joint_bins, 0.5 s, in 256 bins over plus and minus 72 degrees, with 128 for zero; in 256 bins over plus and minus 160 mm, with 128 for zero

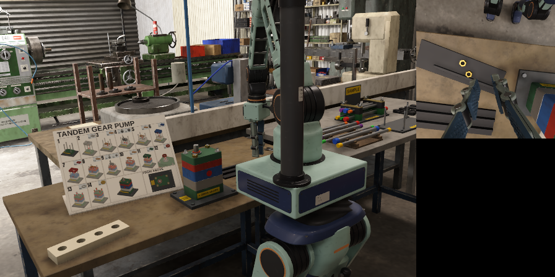R joints 14 20 -11 129 7 32 -52, 362 -146 146, -1 1 -100, -36 93 1, 24. Torso joints 426. Base. Camera -723 800 608, 80 -54 -27, -57 -82 -5

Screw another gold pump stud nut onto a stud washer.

152 149 139 123 124 112 82 45 128 128 128 128
